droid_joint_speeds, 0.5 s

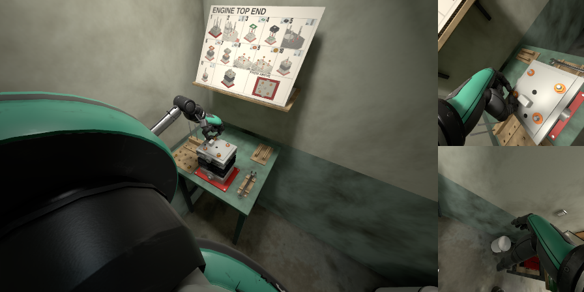R joints 18 73 28 112 78 -103 14, 378 -440 493, 0 0 -100, 100 0 0, 96, tips 15 -12 123, 21 106 124, 4 106 125, -13 107 122, -28 104 102. L joints -12 44 23 113 56 -73 -13, 409 411 193, 1 1 -100, -97 24 0, 2, tips 17 -34 106, 18 -58 108, 7 -45 64, -10 -43 57, -22 -41 52. Torso joints 404. Base. Head 43 45. Camera 64 56 640, 51 48 -71, 68 -73 -1

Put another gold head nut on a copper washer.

[0.00, 0.00, 0.00, 0.00, 0.00, 0.00, 0.00, 0.00, 0.000, 0.000, 0.000, 0.000, 0.000, 0.000, 0.000, 0.000, 0.000, 0.000, 0.000, 0.000, 0.000, 0.000, 0.000, -0.01, -0.01, -0.01, -0.01, -0.01, 0.02, -0.01, 1.00, 0.002, -0.006, -0.001, 0.000, 0.006, -0.001, 0.000, 0.000, -0.002, 0.000, 0.000, -0.002, -0.001, -0.002, -0.002, 0.000, 0.000, 0.000, 0.000, 0.00, 0.00]
